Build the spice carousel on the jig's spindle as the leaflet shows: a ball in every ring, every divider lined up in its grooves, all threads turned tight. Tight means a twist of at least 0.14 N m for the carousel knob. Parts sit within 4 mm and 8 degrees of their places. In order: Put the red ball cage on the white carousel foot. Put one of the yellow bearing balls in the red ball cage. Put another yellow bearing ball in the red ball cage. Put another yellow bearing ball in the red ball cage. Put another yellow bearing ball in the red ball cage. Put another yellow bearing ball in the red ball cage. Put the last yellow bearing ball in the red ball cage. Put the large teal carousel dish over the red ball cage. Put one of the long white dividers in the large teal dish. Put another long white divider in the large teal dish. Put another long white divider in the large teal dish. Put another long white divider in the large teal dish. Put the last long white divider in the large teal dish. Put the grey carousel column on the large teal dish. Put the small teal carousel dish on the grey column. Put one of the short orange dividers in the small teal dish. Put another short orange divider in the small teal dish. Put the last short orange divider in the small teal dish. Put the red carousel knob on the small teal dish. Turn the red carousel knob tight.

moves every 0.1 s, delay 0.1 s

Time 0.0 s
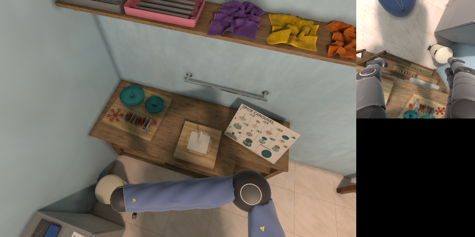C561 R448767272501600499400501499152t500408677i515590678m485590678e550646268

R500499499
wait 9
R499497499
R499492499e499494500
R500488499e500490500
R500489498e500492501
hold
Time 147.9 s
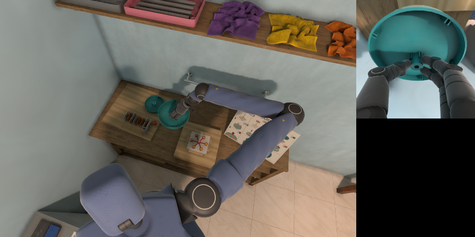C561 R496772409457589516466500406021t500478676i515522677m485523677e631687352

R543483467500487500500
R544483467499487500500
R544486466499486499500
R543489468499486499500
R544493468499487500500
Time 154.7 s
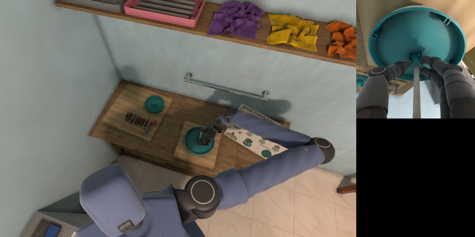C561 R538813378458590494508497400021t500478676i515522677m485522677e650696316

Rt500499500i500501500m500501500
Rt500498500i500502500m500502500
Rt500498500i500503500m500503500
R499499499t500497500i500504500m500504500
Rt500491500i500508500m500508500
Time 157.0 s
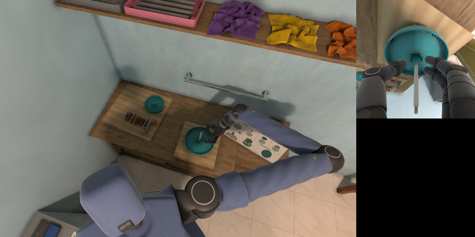C561 R548802379458590494508497400043t500466676i515532678m485532678e653693306

R495499505500499500500 B497501496
R491499509500498500500 B495502492
R488498513500498500500 B493503489
R485498517500497500500 B490504486
R483498521501497500500 B488505483
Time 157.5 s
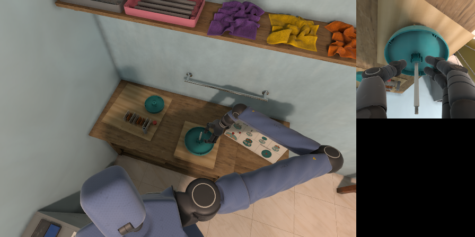C561 R548802379457590494508497400043t500466676i515532678m485532678e653694305

R481498523501496500500 B487506481
R481498524500496500500 B487506481
R480499525500496500500 B486506480
R481499524501496500500 B486505480
R482498522501497500500e488501530 B487505481
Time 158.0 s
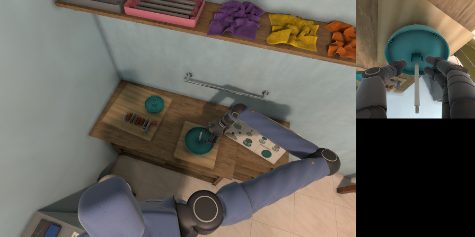C561 R548802379457590494508497400043t500466676i515532678m485532678e650697302

R484498520500497500500e488499529 B488505483
R486498517 B490504486
R488499513501498499500 B493503489
R492499508 B495502492
R496499504
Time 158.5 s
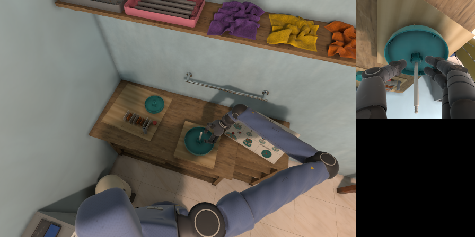C561 R548802379457590494508497400043t500466676i515532678m485532678e648697300

R499498500500500500500
hold
hold
R499498500
R499496507500498498500t500508500i500492500m500492500
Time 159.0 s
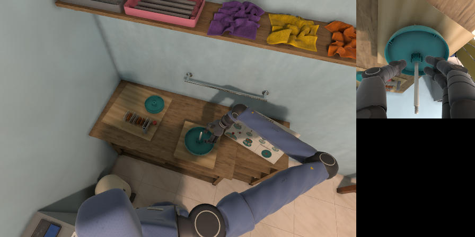C561 R548802379457590494508497400043t500466676i515532678m485532678e648697300

R499494517500495497500t500511500i500489500m500489500
R493493529501490495500t500511500i500489500m500489500
R486494535502486492500t500511500i500489500m500489500
R472496534502483491500t500501500i500499500m500499500
R460499527502481492500t500508497i500494498m500494498e458495560
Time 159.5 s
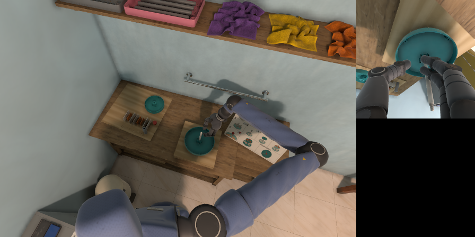C561 R545800392466594489524497403016t500480676i515519678m485519678e636697321

R452502520503481493500t500504500i500496500m500496500
R450504514503481493500t500503501i500497501m500497501
R449505510503482494500t500501502i500498501m500498501
R448506509504483495500t500503499i500497499m500497499
R449507507504483495500t500511495i500491496m500491496e448464543
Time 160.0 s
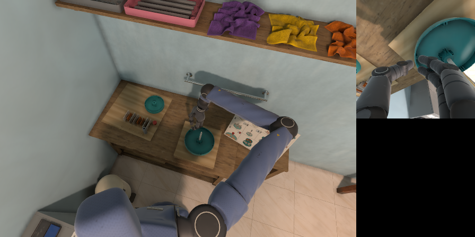C561 R520802402482597484556497417009t500484677i515515678m485516678e612696349

R447507506504483496500t500502499i500498499m500498499e443451543
R443505508504483496500t500505498i500497499m500497499e437463542
R443506508504485496500t500506498i500496499m500496499e441489535
R447508507504486497500t500505498i500496499m500496499e448501528
R447508507505487498500t500493503i500504502m500504502e446504525
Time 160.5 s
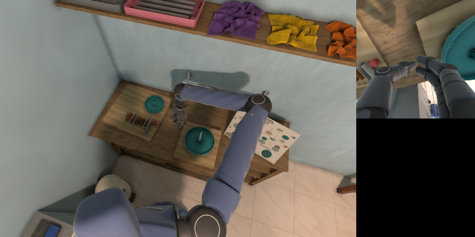C561 R491807407494599486577496437000t500494673i515509675m485509675e581682370

R445508509505489498500t500491504e445504523
R443508509504490498500
R443508510504491498500m500502501
R444509510505493498500
R445508510505495498500
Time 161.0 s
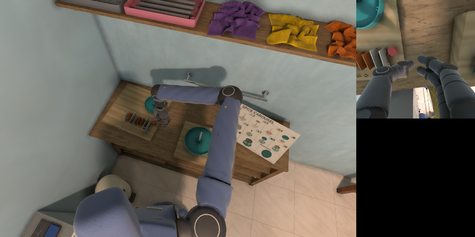C561 R462813413500600492588496453006t500485676i515513678m485514678e550685381

R448509510504495499500
R457510508504496499500e455508506
R468512506503497500500e464507503
R481512503e480508502
R493511501e492510501
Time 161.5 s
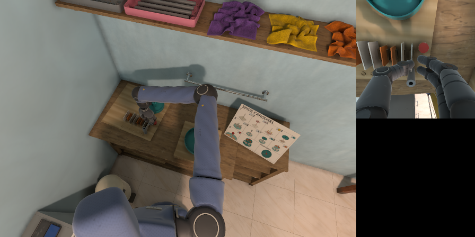C561 R439819419503600498592496460006t500485676i515513678m485514678e527688384

R499505500501500500500e498509501
R500502499e499507501
Re499502501
R499499499
hold
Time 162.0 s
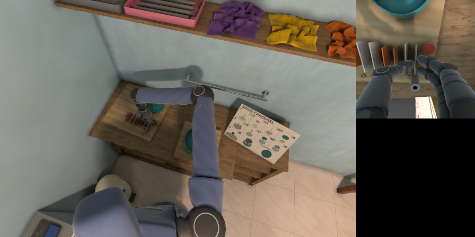C561 R438822419503600498592497460006t500485676i515513678m485514678e527690384

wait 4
R500498499
hold
hold
hold
R500506498
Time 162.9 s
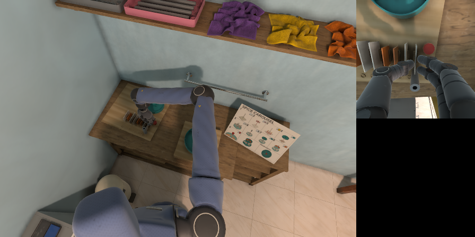C561 R438822419503600498592497460006t500485676i515513678m485514678e527690384

R501512498
R501513498
R500509499
R499504499
hold
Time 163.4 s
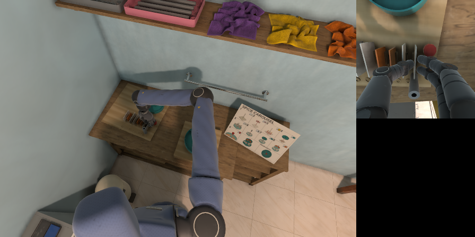C561 R439828419503600498592497460006t500485676i515513678m485514678e526693384

hold
hold
Rt500504500i500497500m500496500
Rt500505500i500496500
Rm500495500
Rt500499500i500499500m500499500
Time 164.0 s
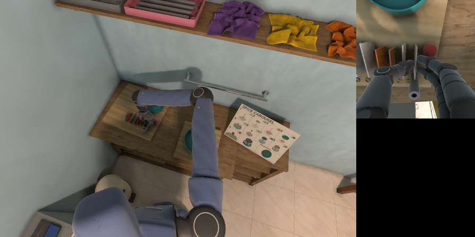C561 R439828418503600498592497460001t500488677i515511678m485511678e527693384

Rt500504498i500498499m500497499
Rt500509496i500495498m500494497
Rt500512494i500492496m500492496
Rt500511495
Ri500492497m500492497
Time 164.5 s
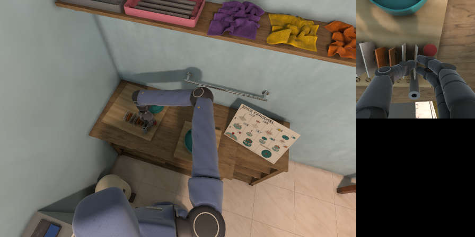C561 R439828418503600498592497460000t500490676i515510677m485510678e527693384

hold
hold
R499489499
R502478498
R517473495501501501500
R535474491502503503500
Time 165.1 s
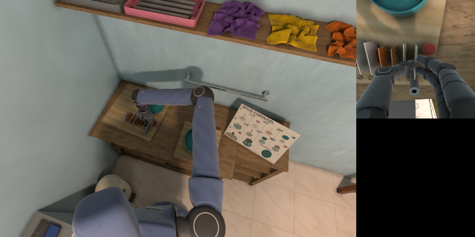C561 R440822418503600499592497460000t500490676i515510677m485510678e532689383

R549479489502504505500
R555483488502504505500
R556486487502504505500
R556485487502503505500e570493477
R557484488502501506500e573492471
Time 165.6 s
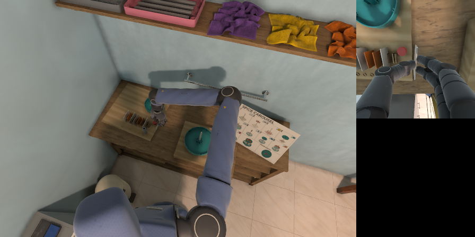C561 R467812412494600504588507454000t500490676i515510677m485510678e570684374

R556483488503500506500
R555484489503499506500
R554484490503498506500
R554485489503498506500e566500453
R553486488503499507500e562501449
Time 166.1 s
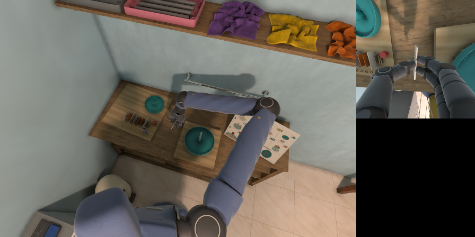C561 R498804406482598510588520456000t500490676i515510677m485510678e608681352

R553487486502500506500e558504447
R554488484502502506500e555506443
R552491481503504506500
R554493478503506505500
R552495476502507504500
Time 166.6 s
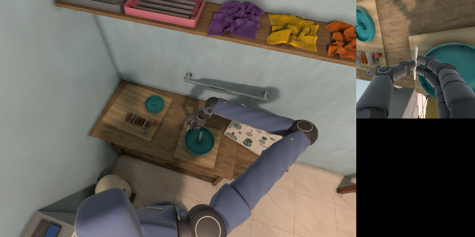C561 R527798398472594517583533455000t500490676i515510677m485510678e637685320

R550497476502508504500
R542501479502508503500
R533505483502507502500
R520508489501504501500
R508510495
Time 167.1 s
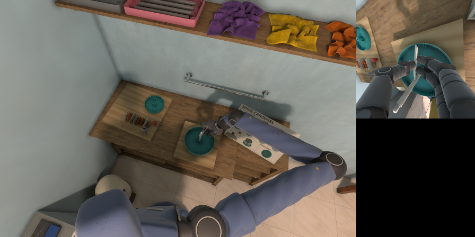C561 R549799387469592524574540445000t500490676i515510677m485510678e651690293

R501508499
R499503499
hold
hold
hold
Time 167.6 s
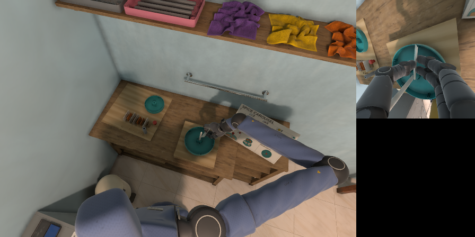C561 R551803386469592524574539445000t500490676i515510677m485510678e651691293

hold
hold
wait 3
R498498499
hold
hold
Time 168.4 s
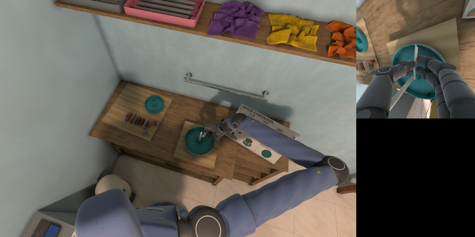C561 R550802387469592524574539445000t500490676i515510677m485510678e651691293

hold
R499500499500500501500
R499502498499500501500
R499504498
R498504499499500500500
R499504499
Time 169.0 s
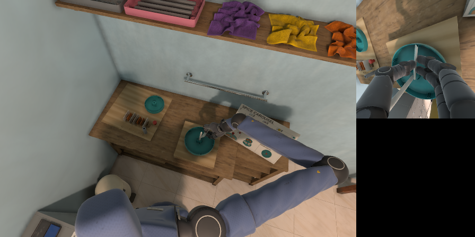C561 R550804386468592523573539445000t500490676i515510677m485510678e651691294

R499503498499500500500
R499501498499500499500
R498499499497500496500
R496498501494500492500
R493497504492500489500
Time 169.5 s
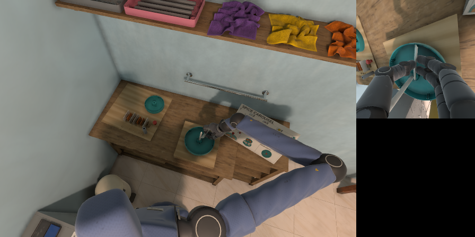C561 R550806386471594520575535443000t500490676i515510677m485510678e648690301

R492497504491500487500e474482550
R492498504491500487500
R493499503491500487500
R493500502491500487500
R494500503492499488500
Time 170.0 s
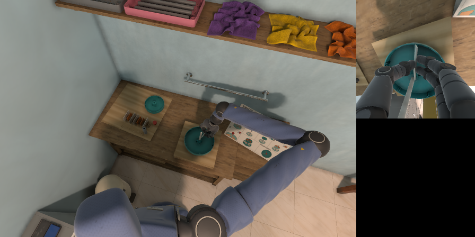C561 R547806388492600504579509440000t500490676i515510677m485510678e633683326

R493501503493499489500
R495502501495500491500
R497503500497500495500t500509496i500491496m500491496
R499504499499499498500
R499504499
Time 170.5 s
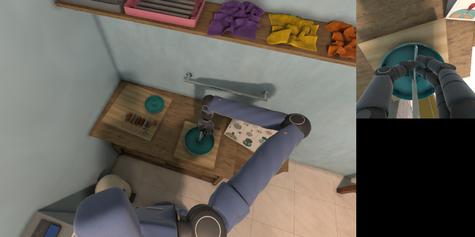C561 R546807389506600494580492440000t500490676i515510677m485510678e623681338

R498504499500499499500
R498503499
R499502499500499500500
Re502499498
hold
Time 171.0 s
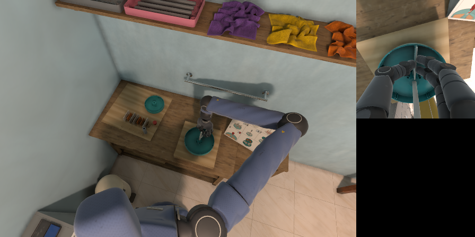C561 R545810389507600494581491442000t500489676i515510677m485510677e622681340

hold
hold
hold
hold
R499498499
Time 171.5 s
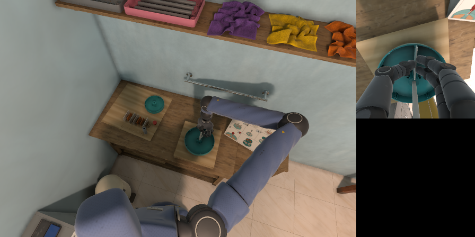C561 R545810389507600494581491442000t500489676i515510677m485510677e622681339

hold
hold
hold
Rt500506498i500495498m500495498
Rt500501500i500499500m500499500
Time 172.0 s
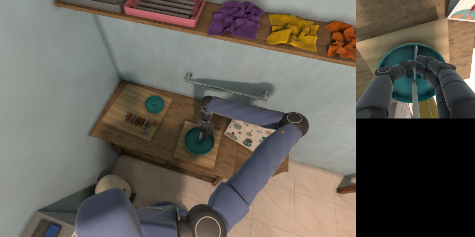C561 R545810389507600494581491442000t500489676i515510677m485510677e622681340

Rt500499500i500501500m500501500
Rt500498500i500502500m500502500
Rt500496500i500504500m500504500
hold
Ri500502500
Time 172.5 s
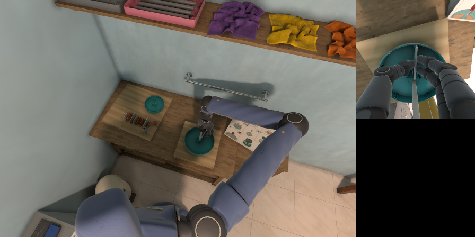C561 R545810389507600494581491442005t500486676i515513678m485513678e622681339

Rt500498500i500501500
Ri500501500m500501500
Rm500501500
Rt500499500i500501500m500501500
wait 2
R499489499t500501500m500499500
R497480500t500505498i500497499m500496499
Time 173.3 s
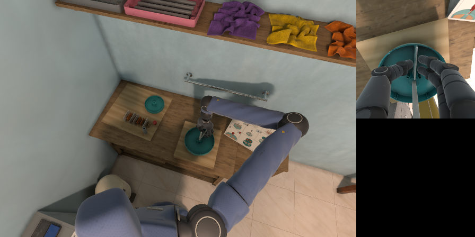C561 R545808390507600494581491442010t500483676i515515678m485516678e622681339

R484478504500499500500t500502500i500499500m500499500e491487508
R468483510500498500500t500505498i500496499m500496499e475479522
R454493516501497500500t500499500i500500501m500499500e463483532
R447502518500496500500t500504499i500497499m500496499e458495536
R444507517500496501500t500498502i500501501m500502501e457504535
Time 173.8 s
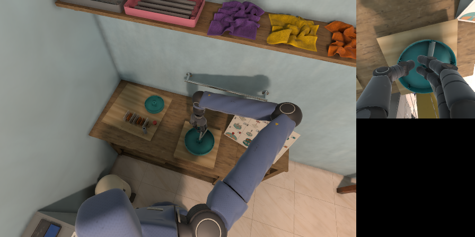C561 R528803396507600495583492446003t500487675i515513678m485512677e607673352

R442508516501497501500m500502501e456507533
R443509513501498501500t500497501e454508531
R442509512501498501500e453509529
R441509511501498501500e455510526
R441510511501498501500e454513524
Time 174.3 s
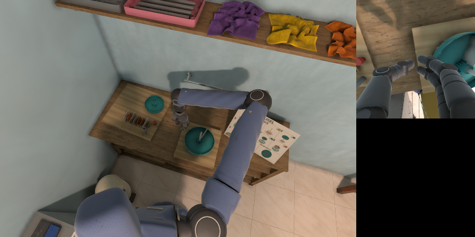C561 R497808405506600496586493449006t500485676i515514678m485514678e581676369

R441509511501498501500e452511522
R441510511501498501500e450511520
R442508511502498502500e450511517
R441508511502497501500
R443506512501497501500
